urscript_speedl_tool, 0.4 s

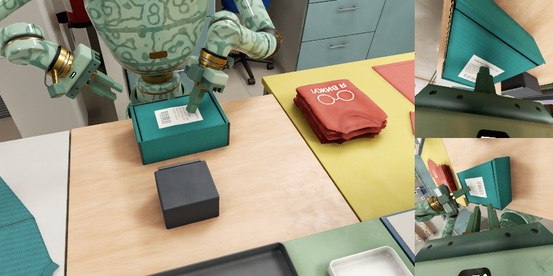R -229 480 680, 68 70 21, -67 71 -21, 16. L -49 561 717, -40 87 -29, 60 0 -80, 0. Base. Camera 656, -1 68 73, 100 2 0

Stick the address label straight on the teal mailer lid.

speedl(in_tool([-0.007, 0.015, -0.049, 0.00, 0.00, 0.00]), a=5) # right
rq_move(218) # right
speedl(in_tool([-0.071, -0.029, 0.021, 0.00, 0.00, 0.00]), a=5) # left
rq_move(255) # left
set_base([0.000, 0.000, 0.000])
